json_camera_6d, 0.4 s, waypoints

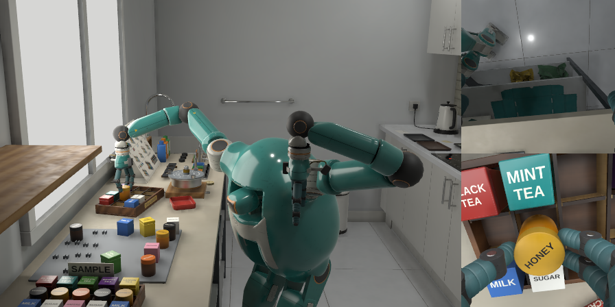R -459 146 2135, 0 98 22, 37 -20 91, 36, tips 0 -27 145, 12 26 146, -12 27 147. L 181 153 1335, 0 97 23, -18 22 -96, 126, tips 0 75 145, 12 -74 147, -12 -74 147. Base. Camera 722, 0 -97 -23
{"right": {"position": [-0.459, 0.146, 2.135], "rotation": [-0.931, -0.081, 0.357, 0.366, -0.203, 0.908], "gripper": 0.036, "thumb": [0.000, -0.027, 0.145], "index": [0.012, 0.026, 0.146], "middle": [-0.012, 0.027, 0.147]}, "left": {"position": [0.181, 0.153, 1.335], "rotation": [0.984, 0.039, -0.175, -0.179, 0.224, -0.958], "gripper": 0.126, "thumb": [0.000, 0.075, 0.145], "index": [0.012, -0.074, 0.147], "middle": [-0.012, -0.074, 0.147]}, "base": [0.000, 0.000, 0.000]}

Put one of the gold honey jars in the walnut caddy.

{"right": {"position": [-0.459, 0.175, 2.142], "rotation": [-0.931, -0.080, 0.357, 0.366, -0.203, 0.908], "gripper": 0.022, "thumb": [0.000, -0.012, 0.141], "index": [0.012, 0.015, 0.144], "middle": [-0.012, 0.014, 0.144]}, "left": {"position": [0.181, 0.153, 1.335], "rotation": [0.984, 0.042, -0.174, -0.179, 0.217, -0.960], "gripper": 0.126, "thumb": [0.000, 0.075, 0.145], "index": [0.012, -0.074, 0.147], "middle": [-0.012, -0.074, 0.147]}, "base": [0.000, 0.000, 0.000]}
